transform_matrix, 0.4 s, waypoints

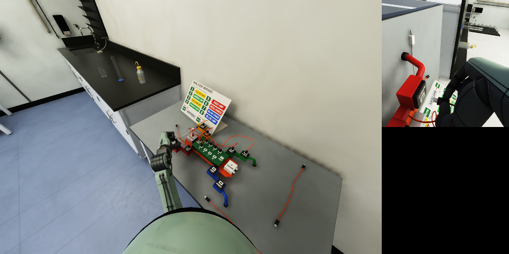R 630 87 127, 64 -60 -49, 71 70 8, 1, tips 22 40 128, 25 68 131, 8 54 76, -13 52 68. Base. Head 0 44. Camera 112 0 736, 72 0 -69, 0 -100 0
matrix: -0.293 0.711 0.639 0.630 0.397 0.699 -0.596 0.087 -0.870 0.079 -0.487 0.127; gripper: 0.001; thumb: 0.022 0.040 0.128; index: 0.025 0.068 0.131; middle: 0.008 0.054 0.076; ring: -0.013 0.052 0.068
base: 0.000 0.000 0.000
head: 0.000 0.767

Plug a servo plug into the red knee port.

matrix: -0.295 0.710 0.640 0.629 0.401 0.700 -0.591 0.087 -0.867 0.082 -0.491 0.128; gripper: 0.000; thumb: 0.023 0.044 0.127; index: 0.025 0.063 0.128; middle: 0.008 0.054 0.077
base: 0.000 0.000 -0.001
head: 0.010 0.774
